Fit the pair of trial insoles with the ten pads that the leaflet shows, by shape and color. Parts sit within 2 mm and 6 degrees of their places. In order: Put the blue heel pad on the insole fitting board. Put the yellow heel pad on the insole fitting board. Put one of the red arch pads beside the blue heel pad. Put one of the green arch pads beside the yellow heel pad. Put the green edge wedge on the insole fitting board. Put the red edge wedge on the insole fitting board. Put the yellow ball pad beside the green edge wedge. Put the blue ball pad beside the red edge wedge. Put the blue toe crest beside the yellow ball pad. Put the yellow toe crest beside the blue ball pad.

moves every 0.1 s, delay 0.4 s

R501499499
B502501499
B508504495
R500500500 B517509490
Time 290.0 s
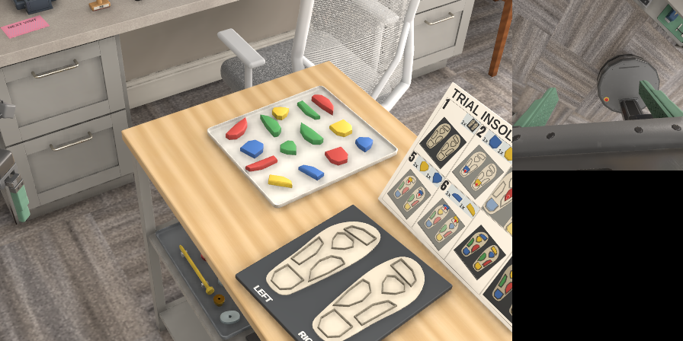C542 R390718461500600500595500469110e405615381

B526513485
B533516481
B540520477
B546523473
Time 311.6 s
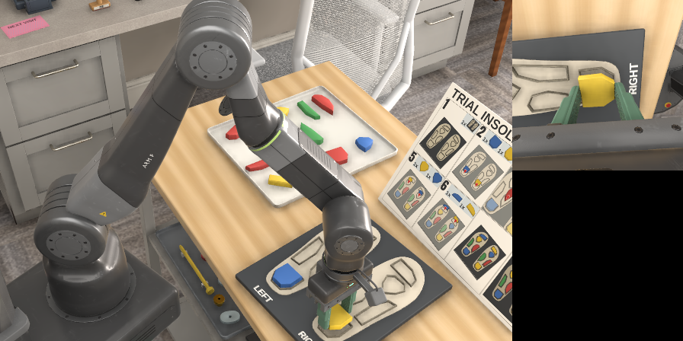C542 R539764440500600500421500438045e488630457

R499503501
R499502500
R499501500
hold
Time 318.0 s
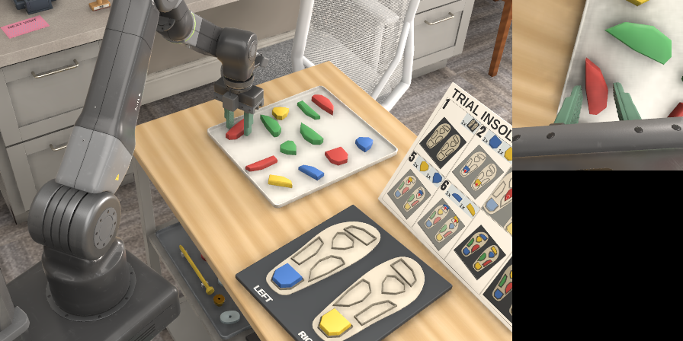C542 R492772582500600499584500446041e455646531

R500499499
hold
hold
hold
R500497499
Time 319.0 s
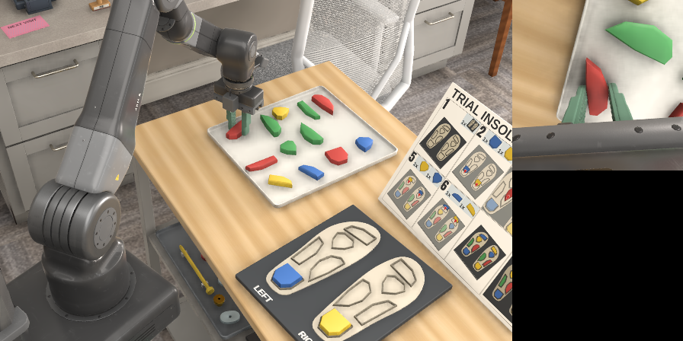C542 R492772582500600499584500446028e455645531

R514488467500529500500
R518494457500539500500
R520497451500545500500
R521499449500547499500
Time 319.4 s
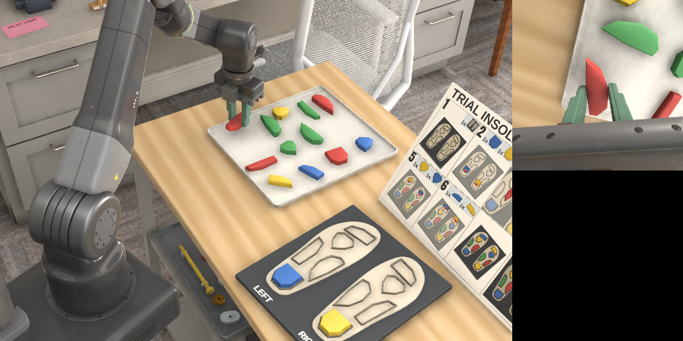C542 R492764581500600500581500441028e454641527

R521499448499548499500
R521499448499548500500
R521500448500548500500
R521499449500548500500
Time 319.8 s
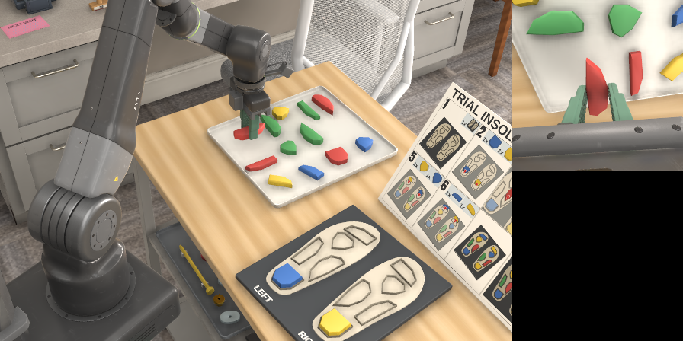C542 R501761561500600500529500404028e459633514

R521499449499548500500
R521499449499547500500
R521500449499547499500
R521499449499548499500
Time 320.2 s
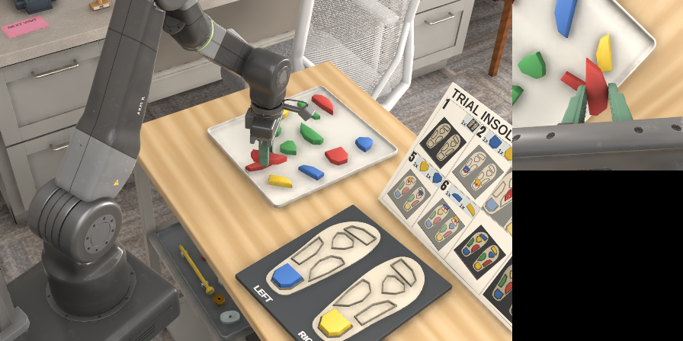C542 R509761541500600500466500406028e463630506

R521499449500548499500
R521499449500547499500
R521499449499547500500
R521499449499548500500
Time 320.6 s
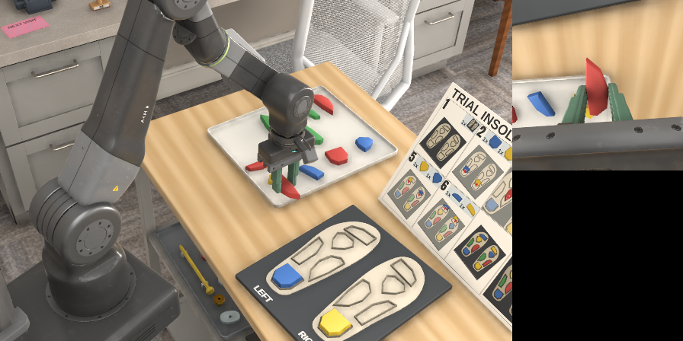C542 R520761516499600500408499461028e471627493

R520500451499546500500
R518500455499542499500
R514502465499533499500
R508505479499520500500
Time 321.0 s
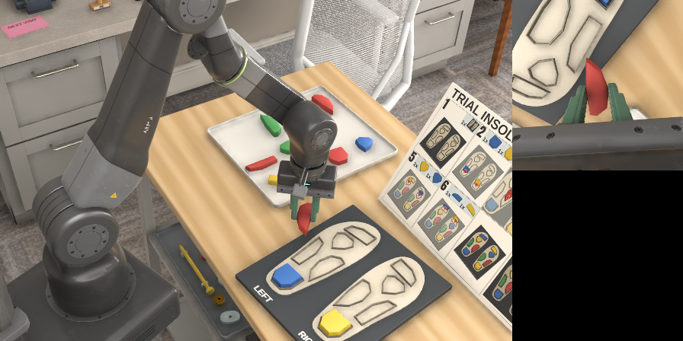C542 R530760493499600500406499533028e477627482

R503507491500509500500
R500506497500503499500
R499503499
hold
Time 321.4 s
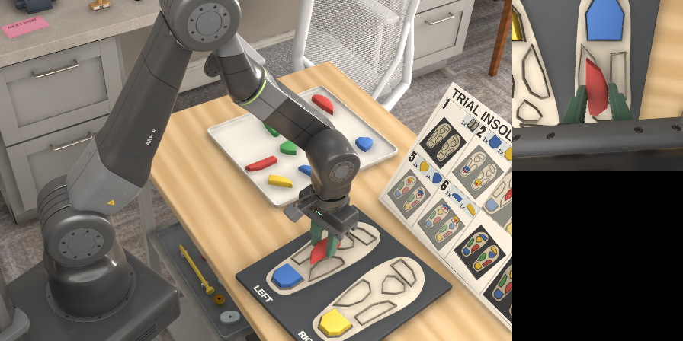C542 R536761477500600500435500576028e482628476

hold
hold
hold
R498499501
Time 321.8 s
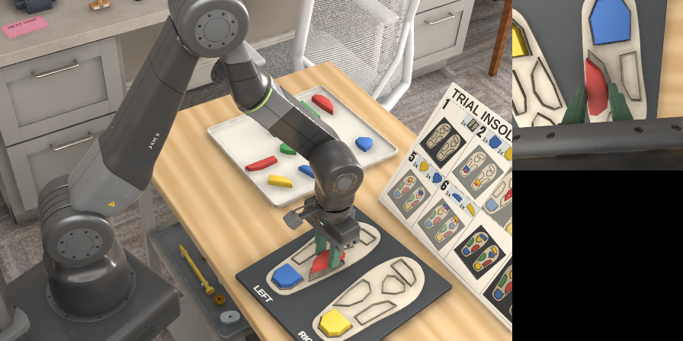C542 R537764474500600500442500582028e484629475

hold
R498499501
hold
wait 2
R499503500
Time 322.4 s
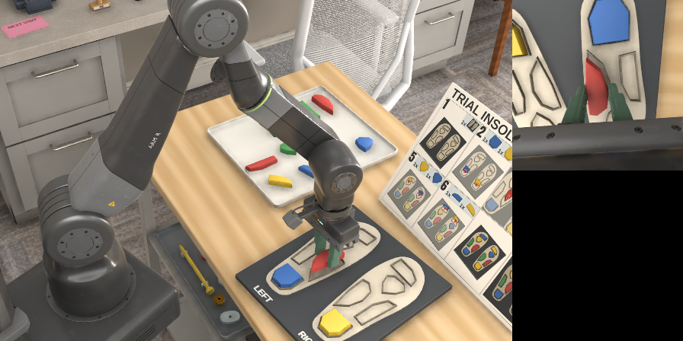C542 R537764475500600500442500582028e484629475

R499506501
R499507501500499500500
R499507500
R499506500500500500500
R499504500
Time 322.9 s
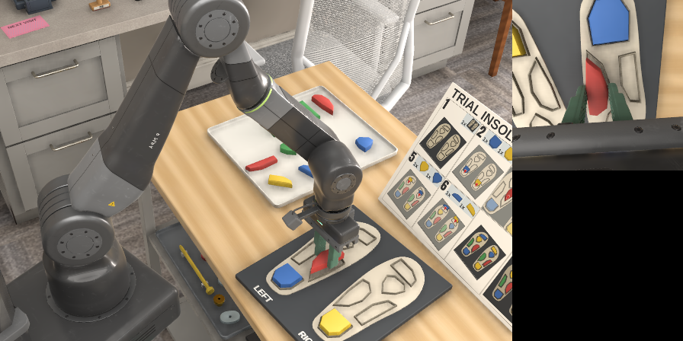C542 R537765475500600500442500581028e485630476

R499502500
R499502500
hold
hold
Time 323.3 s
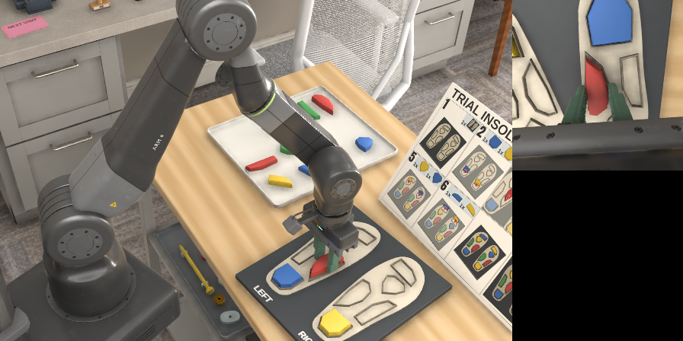C542 R537768475500600500442500581028e487631476

R499499500500500500513
hold
hold
hold
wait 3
